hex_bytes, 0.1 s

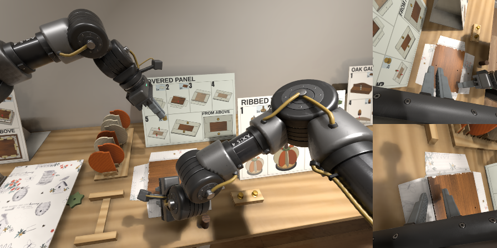R -87 535 300, -44 76 47, -12 -57 81, 30. L -84 325 468, 49 87 8, 15 0 -99, 6. Base. Camera 564, 0 62 79, 100 0 0

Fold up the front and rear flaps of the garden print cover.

8017F57E8835806819ECE7F27E6838800800800FFF800800800
